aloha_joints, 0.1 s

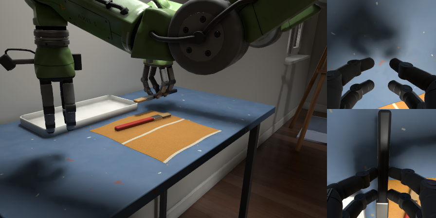R joints 1 -16 58 61 133 129 -38, 481 -206 918, 0 -1 -100, -99 17 0, 11, tips 18 -11 146, 18 16 146, -18 15 146, -18 -13 146. L joints 2 -16 55 70 124 142 -96, 469 214 947, -1 0 -100, 79 -61 -1, 21, tips 18 19 147, 18 -18 147, -18 -18 147, -18 18 147. Torso joints 812. Base. Camera 41 583 1148, 44 -84 -30, -88 -47 3
[0.040, -0.273, 0.965, 1.226, 2.164, 2.487, -1.670, 0.16, 0.018, 0.019, 0.147, 0.018, -0.018, 0.147, -0.018, -0.018, 0.147, -0.018, 0.018, 0.147, 0.016, -0.283, 1.020, 1.063, 2.324, 2.255, -0.661, 0.09, 0.018, -0.011, 0.146, 0.018, 0.016, 0.146, -0.018, 0.015, 0.146, -0.018, -0.013, 0.146, 0.812, 0.000, 0.000, 0.000]

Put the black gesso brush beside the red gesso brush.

[0.040, -0.271, 0.964, 1.226, 2.166, 2.485, -1.669, 0.17, 0.018, 0.019, 0.147, 0.018, -0.019, 0.147, -0.018, -0.019, 0.147, -0.018, 0.019, 0.147, -0.133, -0.382, 1.039, 1.160, 2.305, 2.297, -0.538, 0.00, 0.018, 0.003, 0.140, 0.018, -0.004, 0.138, -0.018, -0.004, 0.138, -0.018, 0.006, 0.137, 0.812, 0.000, 0.000, 0.000]
